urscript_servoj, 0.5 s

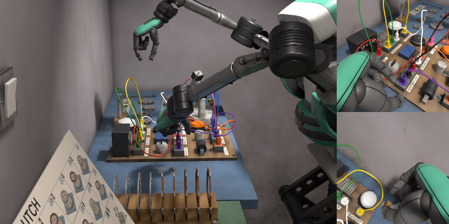R joints 130 53 -91 83 90 -80 24, 607 -273 286, 0 0 -100, 99 12 0, 11, tips 15 29 124, 15 66 125, 6 43 74, -10 40 66, -21 39 60. L joints 146 32 -146 104 12 29 147, 489 7 115, -39 -51 -77, -79 61 1, 11, tips 15 -28 124, 16 -66 125, 6 -44 74, -10 -41 66, -21 -39 59. Torso joints 190. Base. Camera 514 1379 591, 1 -96 -29, -100 -1 -2
servoj([2.2665, 0.9273, -1.5906, 1.4490, 1.5630, -1.3935, 0.4190]) # right
rq_move(226) # right
set_thumb([0.015, 0.029, 0.124]) # right
set_index([0.015, 0.066, 0.125]) # right
set_middle([0.006, 0.043, 0.074]) # right
set_ring([-0.010, 0.040, 0.066]) # right
set_little([-0.021, 0.039, 0.060]) # right
servoj([2.5498, 0.5523, -2.5519, 1.8236, 0.2094, 0.5053, 2.5736]) # left
rq_move(225) # left
set_thumb([0.015, -0.028, 0.124]) # left
set_index([0.016, -0.066, 0.125]) # left
set_middle([0.006, -0.044, 0.074]) # left
set_ring([-0.010, -0.041, 0.066]) # left
set_little([-0.021, -0.039, 0.059]) # left
set_torso([0.190])
set_base([0.000, 0.000, 0.0000])

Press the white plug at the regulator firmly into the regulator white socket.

servoj([2.2423, 0.8651, -1.6665, 1.5906, 1.3550, -1.4640, 0.9689]) # right
set_thumb([0.015, 0.028, 0.124]) # right
set_index([0.015, 0.065, 0.125]) # right
set_ring([-0.010, 0.040, 0.065]) # right
set_little([-0.021, 0.039, 0.059]) # right
set_thumb([0.016, -0.029, 0.124]) # left
set_index([0.015, -0.065, 0.125]) # left
set_base([0.000, 0.000, 0.0002])
